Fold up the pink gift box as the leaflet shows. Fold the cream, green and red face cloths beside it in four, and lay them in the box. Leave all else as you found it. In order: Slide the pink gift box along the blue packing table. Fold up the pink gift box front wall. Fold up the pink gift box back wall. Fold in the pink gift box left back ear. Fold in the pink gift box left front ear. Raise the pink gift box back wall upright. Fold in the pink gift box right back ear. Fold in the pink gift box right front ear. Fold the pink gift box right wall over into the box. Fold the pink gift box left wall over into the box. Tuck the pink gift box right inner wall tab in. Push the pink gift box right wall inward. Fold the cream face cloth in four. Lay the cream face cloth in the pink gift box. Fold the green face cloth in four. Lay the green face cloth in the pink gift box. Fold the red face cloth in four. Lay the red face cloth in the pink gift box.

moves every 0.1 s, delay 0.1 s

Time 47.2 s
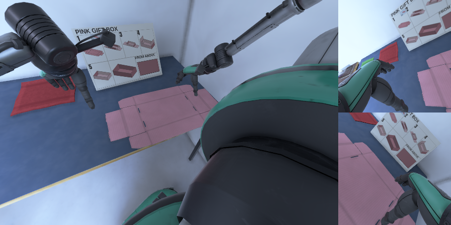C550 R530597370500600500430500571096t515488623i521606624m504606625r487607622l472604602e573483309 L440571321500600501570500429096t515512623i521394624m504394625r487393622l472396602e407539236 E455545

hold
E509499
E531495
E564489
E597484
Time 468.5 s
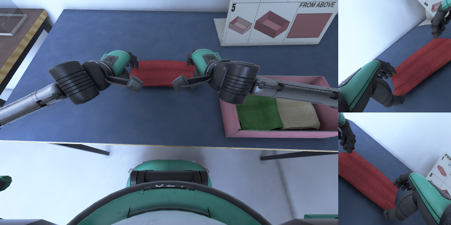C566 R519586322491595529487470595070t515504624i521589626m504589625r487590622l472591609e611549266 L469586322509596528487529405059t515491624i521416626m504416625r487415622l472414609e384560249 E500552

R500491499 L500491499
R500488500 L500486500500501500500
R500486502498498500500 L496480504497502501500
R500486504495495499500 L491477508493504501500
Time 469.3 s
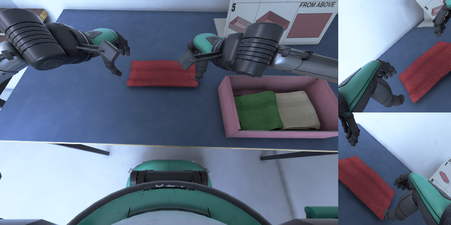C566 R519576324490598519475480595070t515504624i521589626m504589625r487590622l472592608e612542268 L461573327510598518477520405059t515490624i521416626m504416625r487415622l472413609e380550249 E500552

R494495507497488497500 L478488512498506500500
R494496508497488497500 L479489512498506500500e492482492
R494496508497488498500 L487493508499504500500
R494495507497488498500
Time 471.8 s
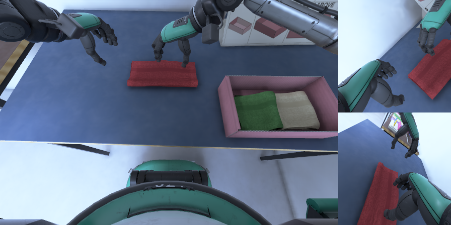C566 R501579329496600502403495525070t515504624i521589626m504589625r487590622l472592608e599541281 L453570331511598515469518406059t515490624i521416626m504416625r487415622l472413609e377544246 E500552

R489504499500484499500
R490505500499485499500
R493509500499491499500
R496514500
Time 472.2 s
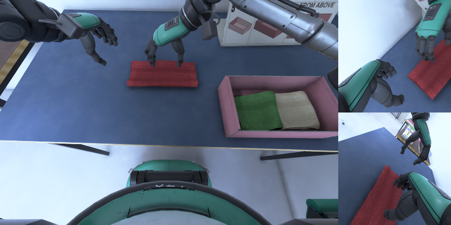C566 R496582329498600500400498502070t515504624i521589626m504589625r487590622l472592608e591543286 L453570331511598515469518406059t515490624i521416626m504416625r487415622l472413609e377544246 E500552

R497518500
R497517499e499504500
R498513500
R499508500501500500500
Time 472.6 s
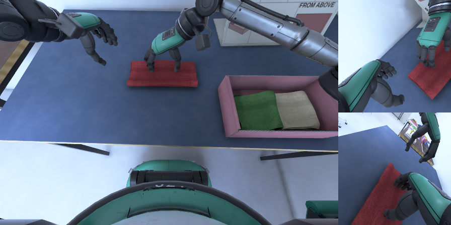C567 R495588329498600500400498502070t515504624i521589626m504589625r487590622l472592608e590545286 L453569331511598515469517406059t515490624i521416626m504416625r487415622l472413609e377544246 E500552

R500506500
R500505500
R500504500
R500503499
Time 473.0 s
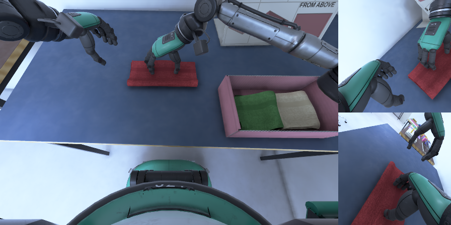C566 R495591329498600500400498502070t515504624i521589626m504589625r487590622l472592608e590546286 L453569331511598515469518406059t515490624i521416626m504416625r487415622l472413609e377544246 E500552

R500503499
R500503499
R500502500
hold
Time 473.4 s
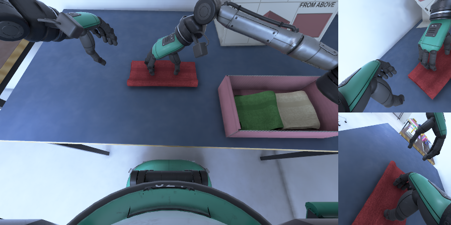C566 R495591329498600500400498502070t515504624i521589626m504589625r487590622l472592608e590547286 L453569331511598515469518406059t515490624i521416626m504416625r487415622l472413609e377544246 E500552

hold
R500502500t500504500i500498500m500497500r500497500l500497501
Rt500506500i500496500m500495500r500495500l500495501
Rt500506500i500496500r500495500l500495501
R501502500t500506500i500495500m500495500r500495500l500496500
Rt500506500i500495500m500495500r500495500l500496500
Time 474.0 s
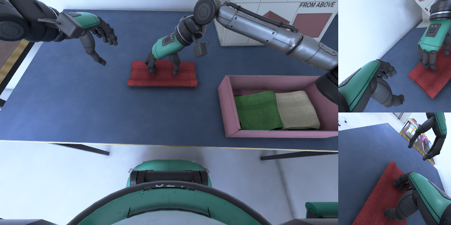C566 R495592329498600500400498502064t515507624i521586625m504586625r487585622l472586610e590547286 L453569331511598515469518406059t515490624i521416626m504416625r487415622l472413609e377544246 E500552

Rt500506500i500495500m500495500r500495500
Rt500506500i500495500m500495500r500495500l500497500
Ri500495500m500495500r500495500l500497500
Rt500505500i500495500m500495500r500495500l500497500
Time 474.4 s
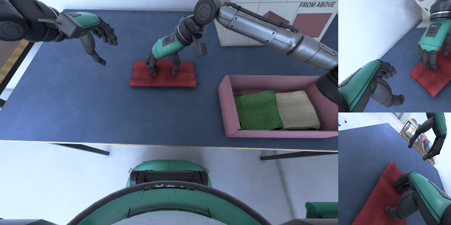C566 R495592329498600500400498502054t515511624i521580625m504580625r487578622l473581610e590547286 L453569331511598515469518406059t515490624i521416626m504416625r487415622l472413609e377544246 E500552

Rt500505500i500495500m500495500r500495500l500497500
Rt500505500i500495500m500495500r500495500l500497500
Rt500505500i500495500m500495500r500495500l500497500
Rt500505500i500494500m500495500r500495500l500497500
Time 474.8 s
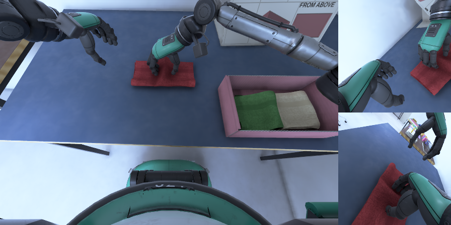C566 R495592329498600500400498502045t515514624i521575626m504574625r487572622l472577610e590547286 L453569331511598515469518406059t515490624i521416626m504416625r487415622l472413609e377544246 E500552

Rt500505500i500494500m500495500r500495500l500496500
Rt500505500i500494500m500495500r500495500
Rt500505500i500494500m500495500r500495500l500496500
Rt500505500i500494500m500495500r500494500l500496500
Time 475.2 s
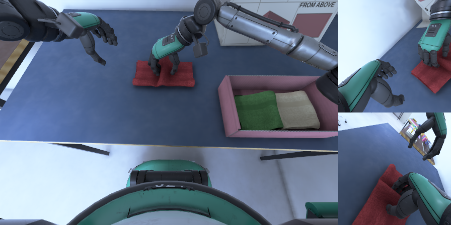C566 R495592329498600500400498502036t514517624i521568626m504568625r487565622l472573610e590547286 L453569331511598515469518406059t515490624i521416626m504416625r487415622l472413609e377544246 E500552

Rt501506500i500493499m500495500r500494500l500496500
Ri500493499m500495500r500494500l500495500
Rt500507500i500493500m500495500r500494500l500495500
Rt500507500m500495500r500494500l500494500
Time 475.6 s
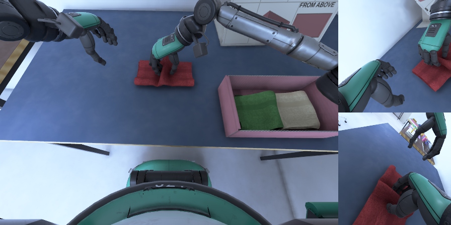C566 R495591329498600501400498502028t515519625i521562626m504562625r487558622l472567610e590547286 L453569331511598515469518406059t515490624i521416626m504416625r487415622l472413609e377544246 E500552

R500503499t500508500i500494500m500495500r500494500l500494500
Rt500508499i500492499m500495500r500494500l500494500
Rt501506499i500492499m500495500r500494499l500494500
R501503500t501504499i500492499m500495500r500494499l501494500
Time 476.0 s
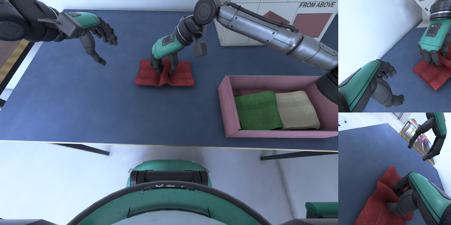C566 R495591329498600501400498502018t514523625i521556626m504557625r487551622l472559610e590547286 L453569331511598515469518406059t515490624i521416626m504416625r487415622l472413609e377544246 E500552

Ri500493499m500495500l501494500
Ri500493499m500494500l500494499
Ri500494499m500494500l500494499
Rm500494500
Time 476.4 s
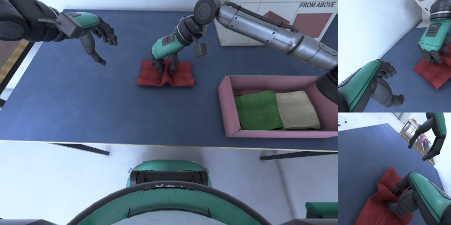C566 R495591329498600501400498502013t515522625i521550626m504552626r487547622l472551609e590547286 L453569331511598515469518406059t515490624i521416626m504416625r487415622l472413609e377544246 E500552

Rt501512498i499495498m501497498
Rt501521496i499492497m501496497
Rt502528492i498488495m501494496
Rt502526493
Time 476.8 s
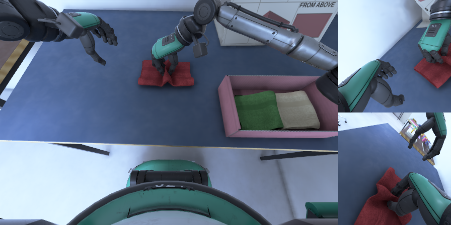C566 R495591329498600501400498502007t516527624i521549625m504550626r487547621l472549609e590547286 L453569331511598515469518406059t515490624i521416626m504416625r487415622l472413609e377544246 E500552

Rt502525492i498487494
Rt502525492i500487494m500493496
R500501500t503525492m500492496 L500498500
R500495500t503525492e497502496 L500492500e502496499
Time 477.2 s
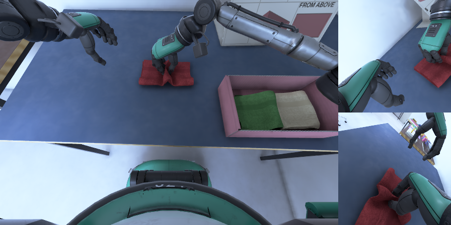C566 R495591329498600500400498502006t514528624i517549625m504550625r487547621l472549609e590547286 L453569331511598515469518406059t515490624i521416626m504416625r487415622l472413609e377544246 E500552

R500487501m501492497e494500492 L500484500e503492498
R500479500501500500500e492493490 L500477499501500500500e504487497
R501474499e492489490 L500474498e505485497
R500471499e492486491 L500472499e505484498
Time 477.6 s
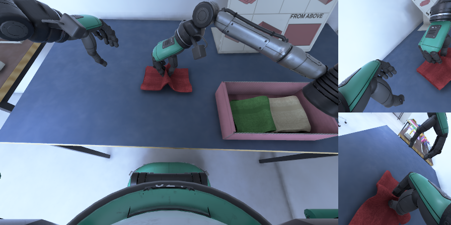C564 R495592333498600501400498502005t514529624i517549625m503549626r487547621l472549609e587554286 L453569335511598516469518407059t515490624i521416626m504416625r487415622l472413609e378548249 E500552

R500476500t503525492e493484492 L500476500e505484498
R500480500e493483493 L500480500e504484497
R501482501e494483493 L500483500e504483497
R500481500e494484493 L500482500e504483497
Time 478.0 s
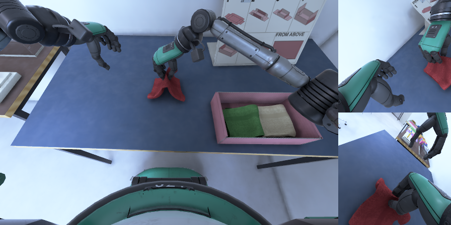C561 R495593338498600501400498502005t514529625i517549625m503549626r487547621l472549609e584558288 L453570339511598516470518407059t515490624i521416626m504416625r487415622l472413609e380552253 E500552

R500480499e494484493 L500480500e504484498
R500480499e494483493 L500480500e504484498
R500481500e494483494 L500481500e504484498
R500482500e493484494 L500482500e504484498
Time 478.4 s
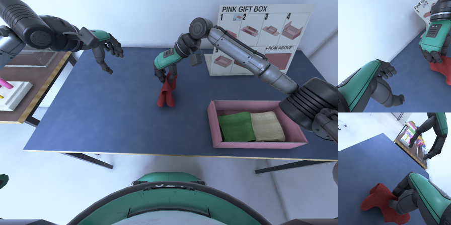C559 R495595342498600501400498502005t514529625i517549625m503549626r487547621l472549609e582561289 L453572344511598516470518407059t515490624i521416626m504416625r487415622l472413609e382555256 E500552

R500483500e493484494 L500483500e504484498
R500481500e493484494 L500481500e505484498
R500482500e492485494 L500481500e505485499
R500485500499500500500e492487493 L500485500499500500500e505486498
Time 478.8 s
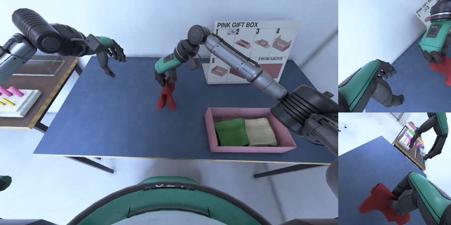C557 R495597346498600501400498502005t514529625i517549625m503549626r487547621l472549609e579564290 L453574347511598516470518406059t515490624i521416626m504416625r487415622l472413609e384558259 E500552

R500492499e492492493 L500492500e505490497
Re494499495 L500498500e503497498
hold
hold
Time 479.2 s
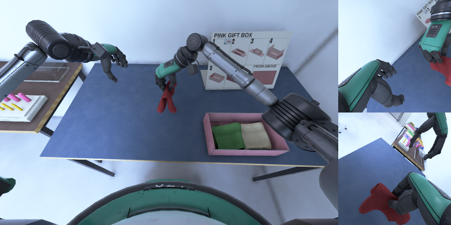C556 R495601347498600500400498502005t514529625i517549625m503549626r487547621l472549609e576568290 L453578349511598515470517406059t515490624i521416626m504416625r487415622l472413609e385561260 E500552

hold
hold
hold
R500499500
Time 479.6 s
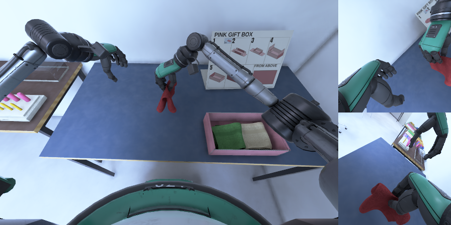C556 R495600347498600500400498502005t514529625i517549625m503549626r487547621l472549609e576567290 L453577349511598515470517406059t515490624i521416626m504416625r487415622l472413609e385561260 E500552

L500499500
hold
hold
hold
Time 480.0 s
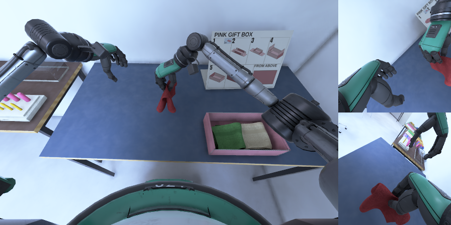C556 R495600347498600500400498502005t514529625i517549625m503549626r487547621l472549609e576567290 L453577349511598515470517406059t515490624i521416626m504416625r487415622l472413609e385561260 E500552

hold
hold
hold
hold
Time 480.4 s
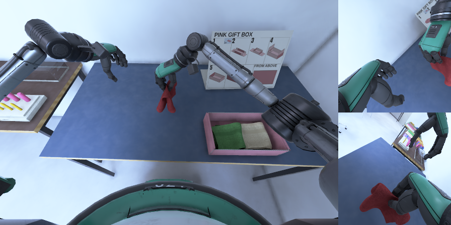C556 R495600347498600500400498502005t514529625i517549625m503549626r487547621l472549609e576567290 L453577349511598515470518406059t515490624i521416626m504416625r487415622l472413609e385561260 E500552

R507498490500500502500
R514498480500499505500
R519498475500499506500
R519498475500499506500m502492496
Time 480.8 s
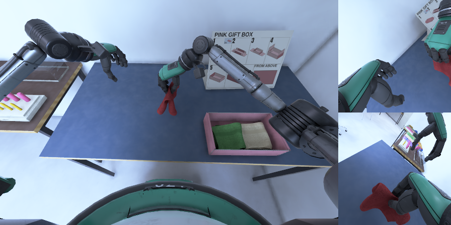C556 R500600340493600500400493501005t514529624i517550625m503549626r487547621l472549609e584570284 L453577349511598515470518406059t515490624i521416626m504416625r487415622l472413609e385561260 E500552

R518498476500499506500
R517499476500498506500
R517499476499498506500
R517498476499499506500
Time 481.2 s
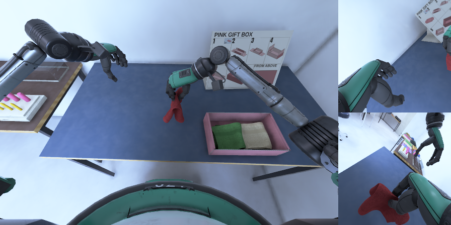C556 R506599331485599501401485499005t514529624i517550625m505550626r487547621l472549609e592573277 L453577349511598515470518406059t515490624i521416626m504416625r487415622l472413609e385561260 E500552

R520499476499499506500
R523500476499498507500
R525501476500498508500
R525502477500498508500
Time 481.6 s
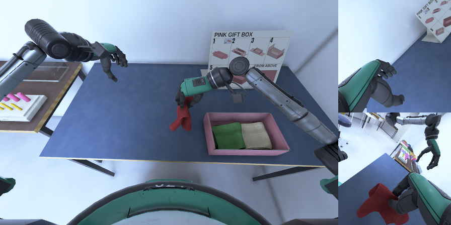C556 R516599320473596500404473497005t514530624i517550625m505550626r487547621l472549609e606573262 L453577349511598515470518406059t515490624i521416626m504416625r487415622l472413609e385561260 E500552

R524502477499498508500
R524502478499498507500
R524504484499498506500
R523506490499498505500e513489481
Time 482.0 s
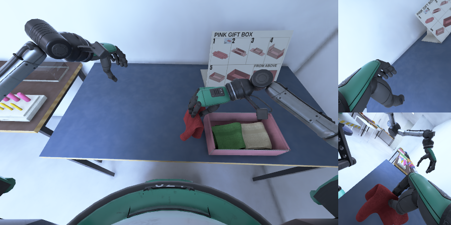C556 R526600311463593499407463495005t514530624i517550625m505550627r487547621l472549609e614569249 L453577349511598515470518406059t515490624i521416626m504416625r487415622l472413609e385561260 E500552

R523508493499498505500
R523508494499499505500
R522508493499499505500
R522507494500498504500
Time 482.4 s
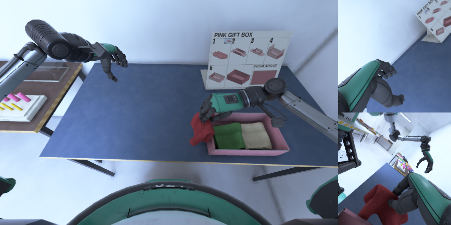C556 R535603308457590497410456494005t515530624i517551625m505550627r487547621l472549609e618566242 L453577349511598515470518406059t515490624i521416626m504416625r487415622l472413609e385561260 E500552

R520508496500498503500
R517509499499499503500
R516508500499499503500
R516508500
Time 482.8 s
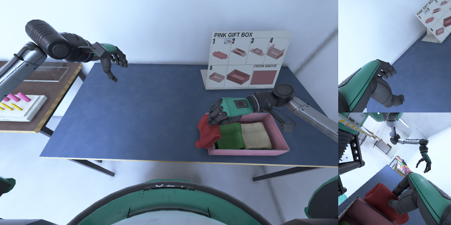C556 R543607307452588496413452492005t515530624i517551625m505550627r487547621l472549609e619565239 L453577349511598515470518406059t515490624i521416626m504416625r487415622l472413609e385561260 E500552

R516508500500499502500
R515509499
R514509500500499501500
R514509500
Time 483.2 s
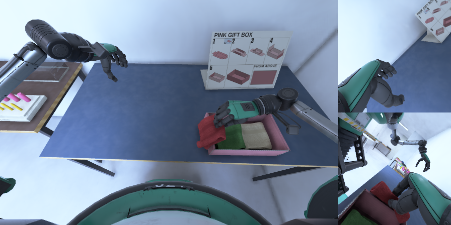C556 R549611307450587495414450491005t515530624i517551625m505550627r487547621l472549609e619566238 L453577349511598515470518406059t515490624i521416626m504416625r487415622l472413609e385561260 E500552

R514509500
R514509500e502497500
R514507500
R514506500
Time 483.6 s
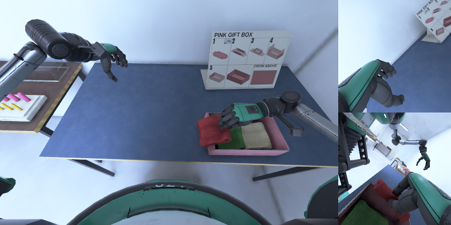C556 R555614307450587495414450491005t515530624i517551625m505550627r487547621l472549609e620565238 L453577349511598515470517406059t515490624i521416626m504416625r487415622l472413609e385561260 E500552

R514506500
R513505500
R508503500
hold
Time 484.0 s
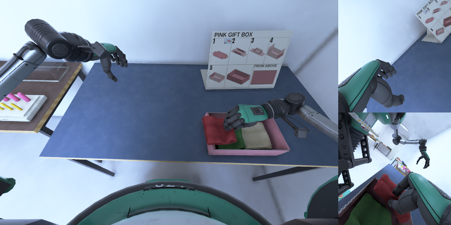C556 R560616307450587495414450491005t515530624i517551625m505550627r487547621l472549609e620565237 L453577349511598515470518406059t515490624i521416626m504416625r487415622l472413609e385561260 E500552

hold
R500499500
hold
hold
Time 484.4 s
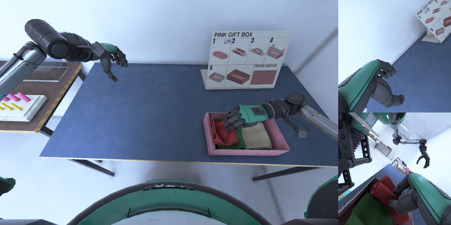C556 R561616307450587495414450491005t515530624i517551625m505550627r487547621l472549609e620565237 L453577349511598515470518406059t515490624i521416626m504416625r487415622l472413609e385561260 E500552

hold
hold
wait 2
R501500500
R506501500
